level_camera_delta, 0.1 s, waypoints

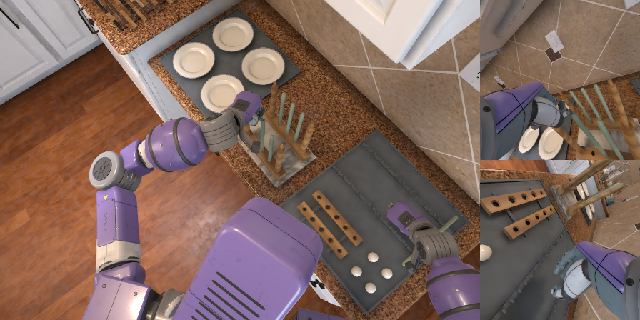R 440 1011 159, 46 87 14, -60 19 78, 22, tips 15 28 125, 24 65 125, 7 66 125, -10 40 66. L 0 818 412, 12 98 17, -38 20 -90, 0, tips 35 -65 102, 20 -42 64, 6 -40 64, -10 -38 59. Base. Camera 1118, -5 94 33, 100 5 0

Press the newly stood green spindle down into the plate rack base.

R567513464479507517500t500500500r500500500 L521503487502497505500t500499500i500500500m500500500r500500501 B500500500
